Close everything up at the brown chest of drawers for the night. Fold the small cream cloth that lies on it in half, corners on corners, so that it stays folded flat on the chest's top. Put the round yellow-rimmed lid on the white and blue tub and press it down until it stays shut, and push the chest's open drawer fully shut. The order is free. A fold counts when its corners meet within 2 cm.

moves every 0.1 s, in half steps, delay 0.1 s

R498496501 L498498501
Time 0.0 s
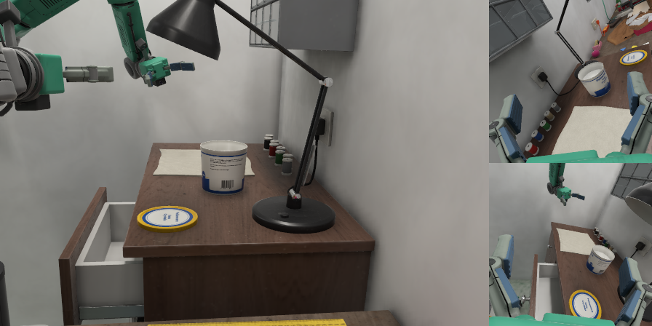C515 R430515425509507599599493491116e354523327 L450522556561507421423531444116e406453548

R503508505499502504500
R512524509496504509500
R527544515494508517500
R538562522492512523500
R543574525491514527500
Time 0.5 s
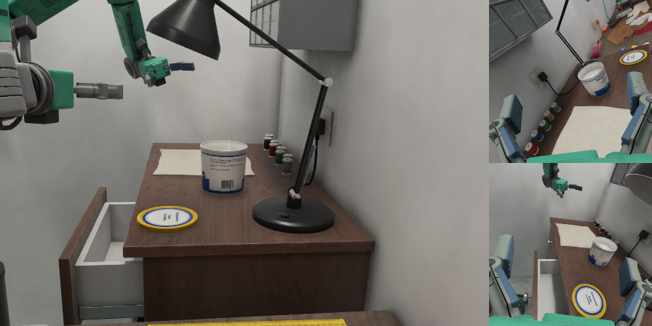C515 R435522427513511599599502487116e357520326 L450523556561507421423531444116e406453548

R547580526490516531500
R547580526488516530500
R547580526488516530500
R549580527488518530500
R548582529486518530500
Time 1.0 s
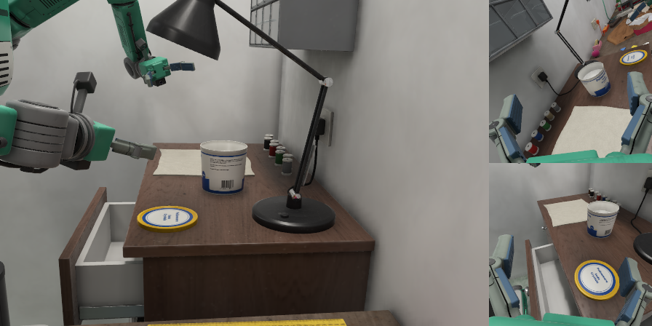C515 R448544434521524595593527473116e376505326 L450523556561507421423531444116e406453548

R539572526483518527500
R526550521477516519500
R516530517472516512500
R513522514469516509500
R512524511467516508500
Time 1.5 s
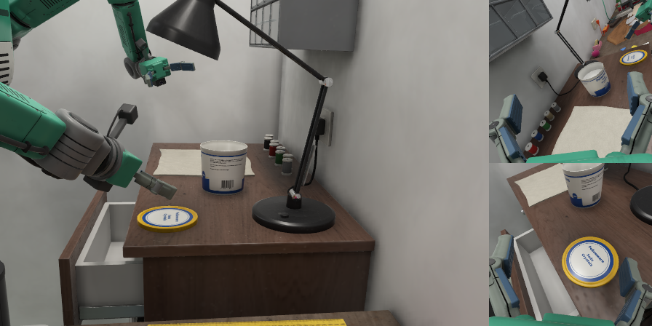C515 R456559440528546584581536454116e398490335 L450522556561507421423531444116e406453548

R512522511467516508500
R512522511467516508500
R512522511469516509500
R512522511469516507500
R512522511467516506500
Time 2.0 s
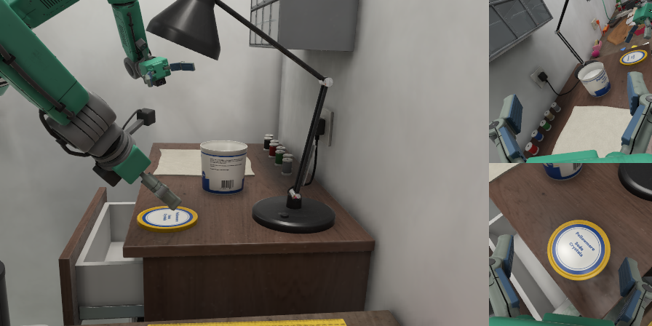C515 R460566442535570563571525434116e412473349 L450523556561507421423531444116e406452548

R510520511467516508500
R512518511467516508500
R512518511469514507500
R509520513471514507500e539452632
R506516510476512506500e529462621
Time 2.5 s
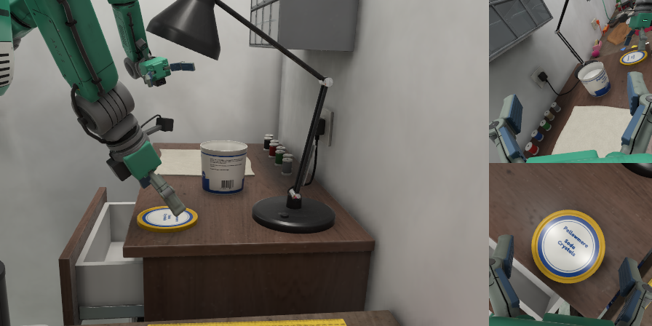C515 R464572445536586535559508420116e426458377 L450523556561507421423531444116e406452548

R504508507483510504500e517472595
R503502505489506501500e508486558
R500500502
hold
hold
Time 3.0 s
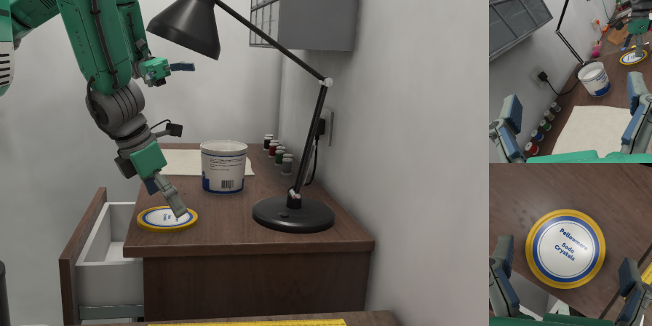C515 R465575446536590523554500416116e429451396 L450523557561507421423531444116e406452547

hold
hold
hold
R494496500
hold
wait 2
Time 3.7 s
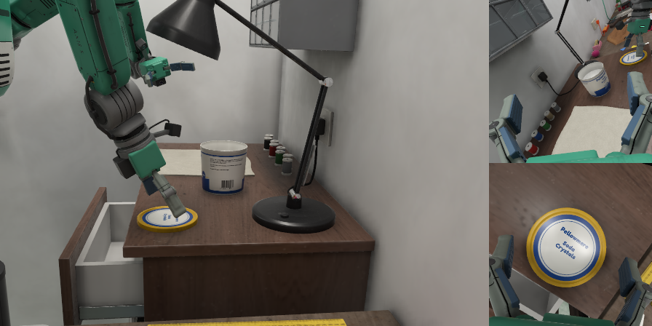C515 R465575446536590523554500416116e429451396 L450523556561507421423531444116e406452547

R503508503
R507518506500500502500
R509524506
R510522509
R508522508
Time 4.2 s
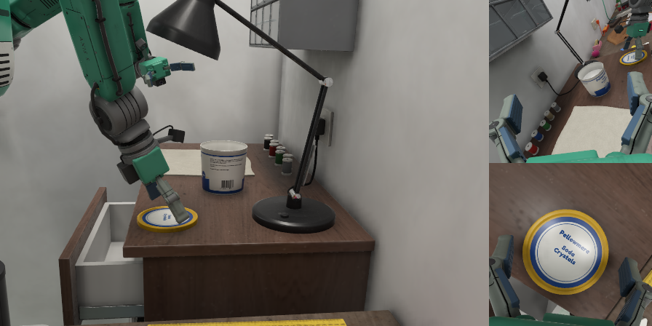C515 R466578447535591523554500416116e432454397 L450523556561507421423531444116e406452547

R506518508
R503508505500498500500
hold
R498496500
R496498499500500500460
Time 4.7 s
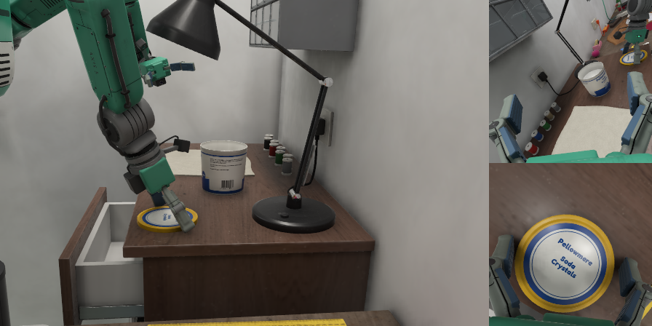C515 R468583448534591523555500416116e434459398 L450523556561507421423531444116e406452547

R498498500500500500460
R498496501500500500460
R498496501
R497498503500500500460
R500498500500500498490
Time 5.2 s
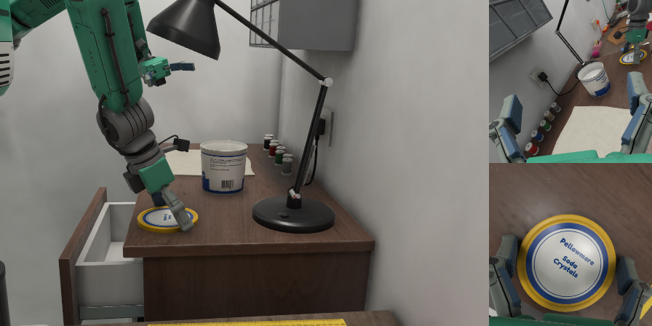C515 R468583448535591523555500416110e434458398 L450522556561507421423531444116e406452547

R496496501500502500490
R481482501500506500490
R467462506500512500500
R458438518500522500500
R456420534500528500500e461426556
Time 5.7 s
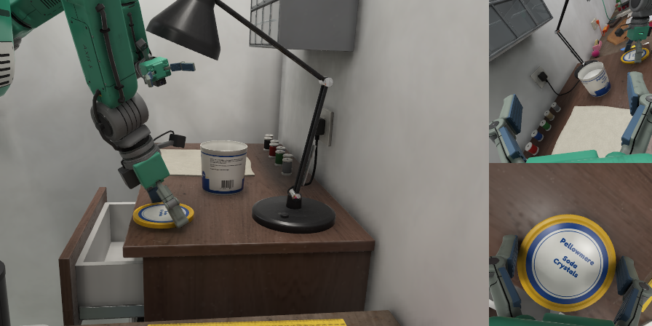C515 R465579449536591521550500414110e432456398 L450523556561507421423531444116e406452547

R468412554498530500500e451414589
R485414568498530500500e442416615
R505422578498532500500e435426636
R525434583500534500500e440452631
R544452585500534500500e472490596
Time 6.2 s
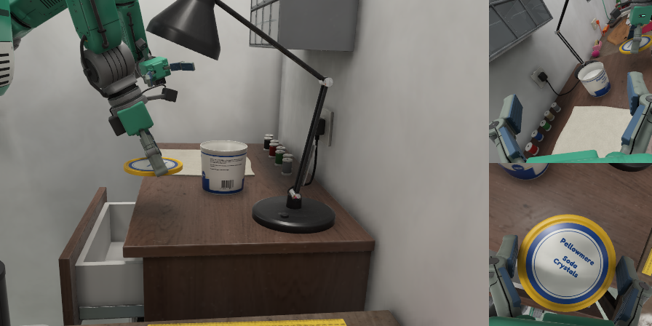C515 R460558463541591510525500403110e418435420 L450522556561507421423531444116e406452547

R559468585500532500500e513524555
R565482576502530500500e537544532
R563486568502528500500e538548530
R549488552502522500500
R532490537500514498500
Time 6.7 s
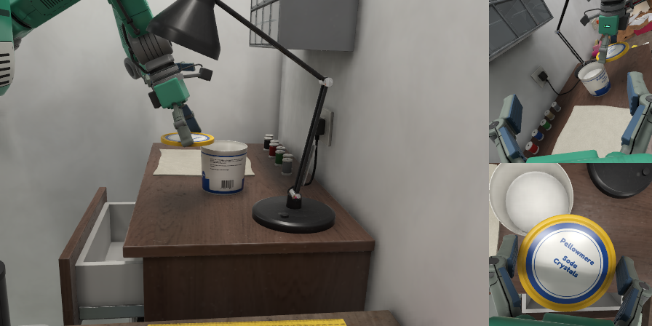C515 R475550485541591498496499400110e419439437 L450523557561507421423531444116e406452547

R514492518500508498500
hold
hold
R499498496
R500500498
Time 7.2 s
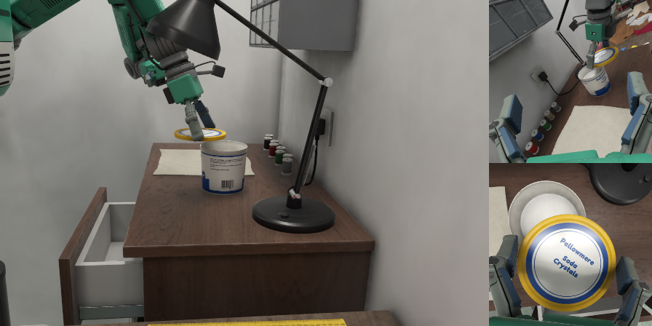C515 R479549490541591495489500401110e421443440 L450523557561507421423531444116e406452547

R515506506503500495500
R529512516504500491500
R540516522507500487500
R542518523507500487500
R532514518504498491500
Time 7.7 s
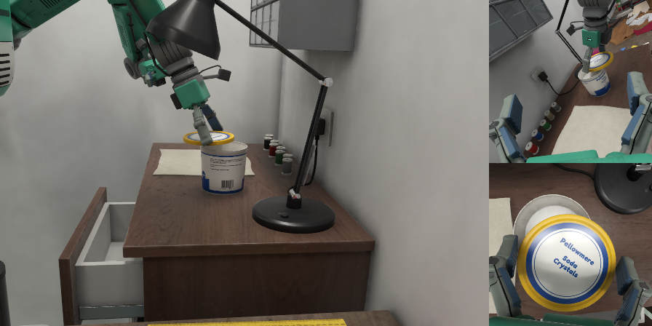C515 R485552493546589498488503401110e422446444 L450523557561507421423531444116e406452547

R522506512504498493500
R515500508503500497500
R511500505
R510500502
R506502501500500502500
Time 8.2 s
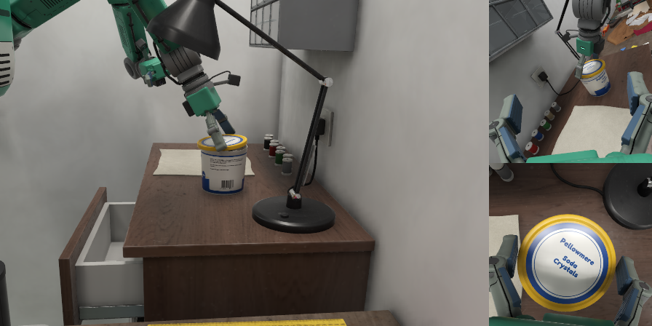C515 R491555497550587500489506401110e425451447 L450523557561507421423531444116e406452547

R502500500497500505500
R500502500494500509500
R500504498493500511500
R500504498496500509500
R499506498499500506500
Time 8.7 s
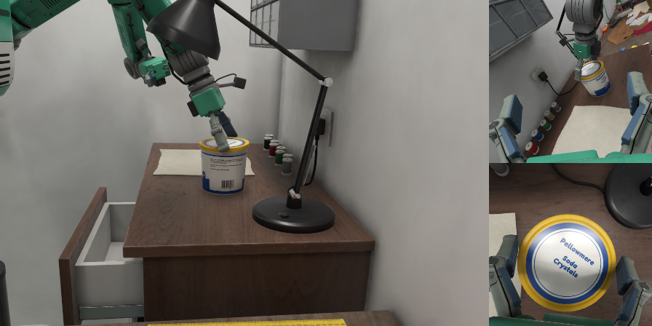C515 R492556498544590496489501401110e428455445 L450523557561507421423531444116e406452547

R499510498
R499514498
R499520498
hold
hold
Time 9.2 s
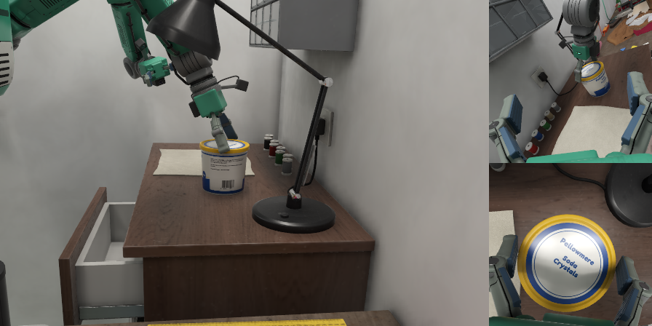C515 R492557498542591496489500401110e429457445 L449522557561507421423531444116e406452547

R499512498
R499506498
R499504498
hold
hold
R499498498
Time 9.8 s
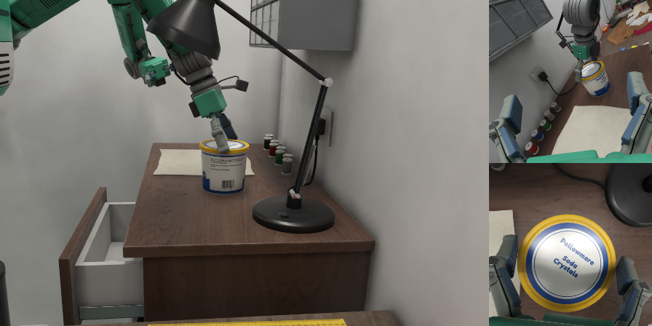C515 R492557498542591496489500401110e429457445 L450523557561507421423531444116e406452547

hold
hold
hold
R499496498
hold
hold
hold
R499496498500500500510
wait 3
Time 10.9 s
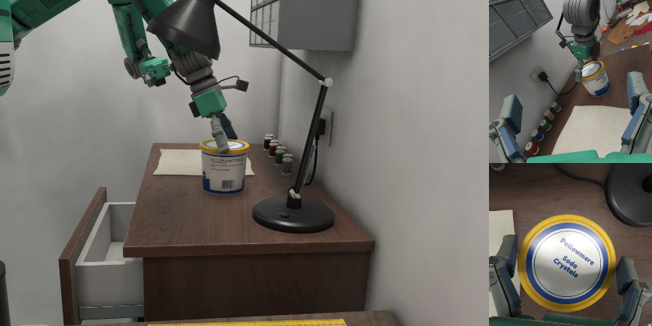C515 R492557498542591496489500401110e429457445 L450523557561507421423531444116e406452547

R497498497
hold
L500498498500498500497
R494492499500498500500 L510500501500494506500e494488515
R492486500500496500500 L524504504499490512491e489480526
R487476501500494500500 L537508507499482518500e487476526
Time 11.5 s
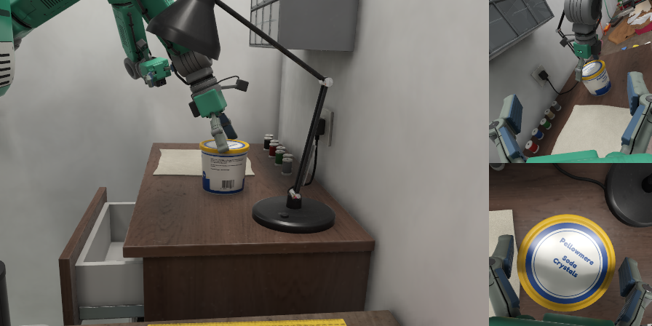C515 R492557498542591496489500401116e429456445 L451523557562508422424529442116e405451548

R483470502500492500492 L547514510500476525494e484476523
R485464511500490498500 L551516509501474527500e482472524
R488464524500488498471 L553518509501474529494e487482511
R494472540500486500500 L553518511501474529500e494492490
R502488548500486500466 L550518513501474529494e496496491
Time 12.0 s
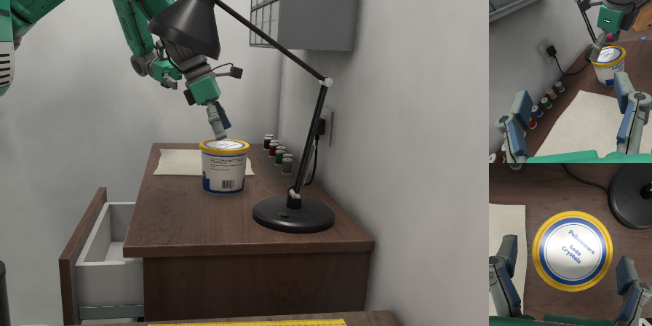C515 R489549501543590499498500400101e427452443 L464527560573522435432513428095e401444554

R508496551500488498500 L548520512501474527500e494492500
R510498552500488498471 L546522516501472527494e493492511
R510502552500488498500 L541524517501472529500e499498504
R511508548500486498481 L537524516501474529494e501502502
R514518543500486498500 L535526515501474527500e504504509
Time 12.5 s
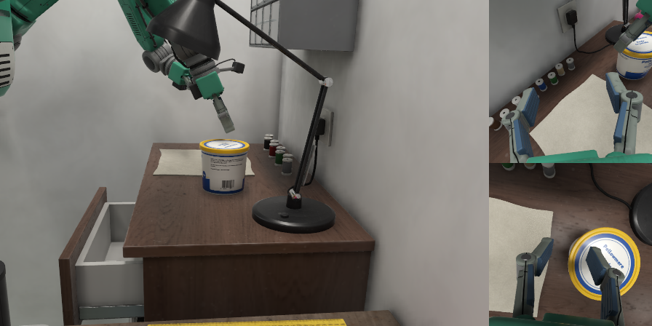C515 R491548515543590504509500400045e428458449 L477534565578542453450497413083e399442554

R517526537502486499500 L532526518501474527494e503504521
R518532534502486499500 L531528518501474529500e508510517
R518538525500486498500 L530534522503476530489
R518542519500486498500 L532546529509480529500
R519544513500488498500 L532558537513484530490
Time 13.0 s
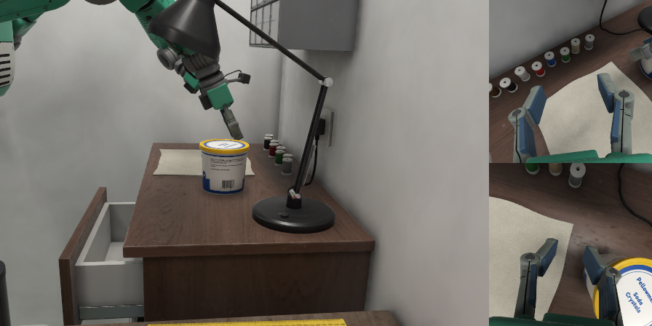C515 R496557526543590510522500402035e431471455 L487543570573562471473487405060e400443557

R518542511502490499500 L528568544517484531500
R516538510502490499500 L521570549517486529491
R513530507500492498500 L511572546517486529500
R509522506500494498500 L503570546516486527495
R505516503500494498500 L499556535511490521500e530568487
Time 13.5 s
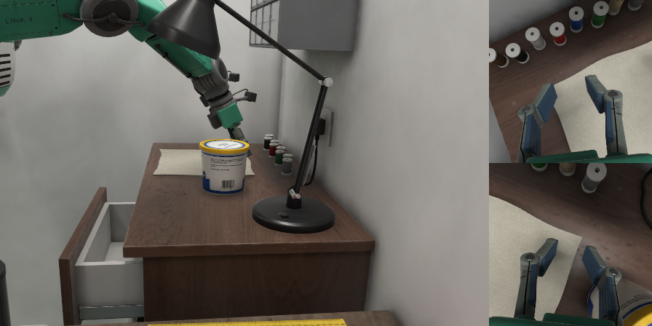C515 R501568529542589514531500405035e434484457 L494561583555583490489495401040e409458555

R503510503 L496536524509494515500e520548501
L495514511504496507500e511526505
L496502501
R497496495
hold
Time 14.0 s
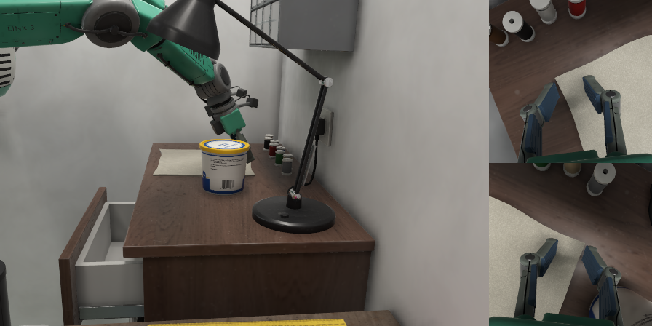C515 R502571531543589515534500406035e434487459 L494571588545589497495500400035e414467554

hold
hold
R497494495 L495494497
hold
R497494495 L495494497
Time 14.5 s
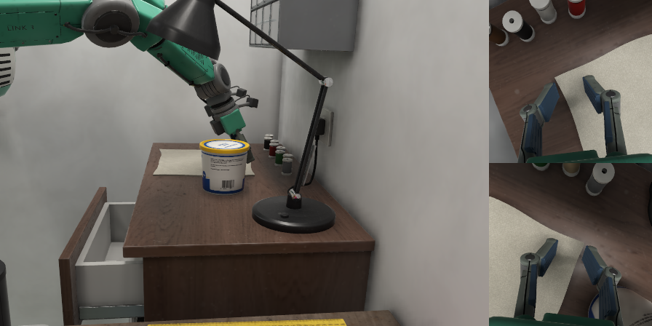C515 R503571530543589515534500406035e434487458 L494571588545589497495500400035e414467554

hold
hold
hold
R505508497 L508506500
R515518500 L520516501
R518526502 L527526501
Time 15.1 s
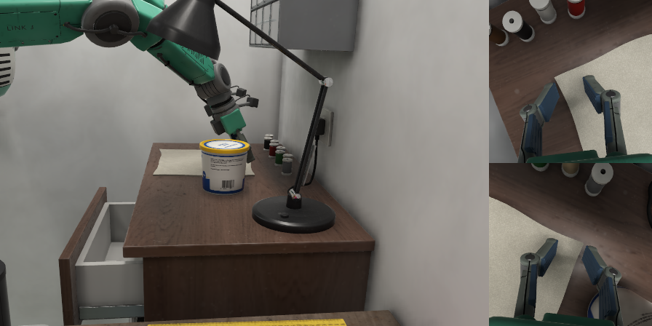C515 R503571530543589515534500406035e434488458 L494571588545589498495500400035e414468554

R516524502 L527526501
R508520500 L516522500
R502514499 L506514500
R499512498500498498500 L500512498
R497510495500498498491 L499512498502500499491
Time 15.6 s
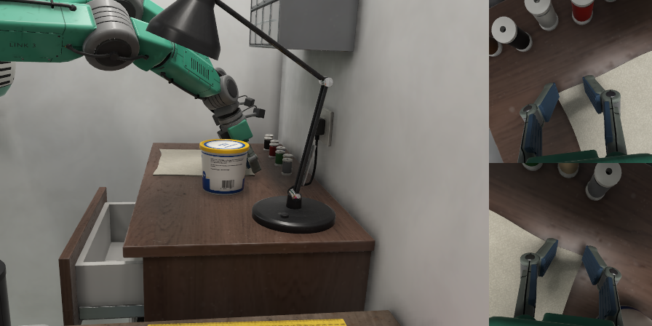C515 R507578531542589515534500406035e433499461 L500578589545589497495500400035e417477555

R497504497 L497506495
R496500501500500500490 L498500491500500500490
R495500503 L498498491
R496500501500500500490 L500498494500500500490
R495500503500500500490 L500496494500500500490
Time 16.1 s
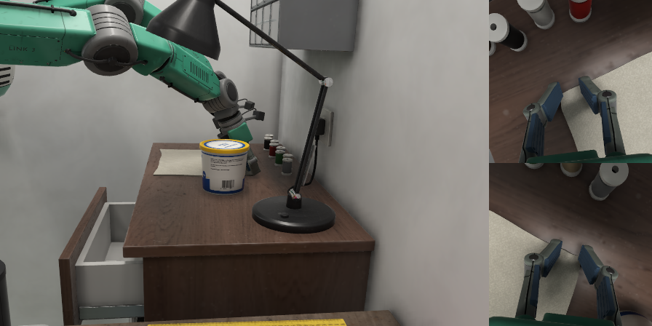C515 R507580532543589516535500406025e433501462 L500580588545589498495500400025e417479555

R496500501500500500492 L498496493500500500493
R496498501500500500492 L498498493500500500493
R494498500500500500492 L499498496500500500495
L499496496
R494498499 L497496495
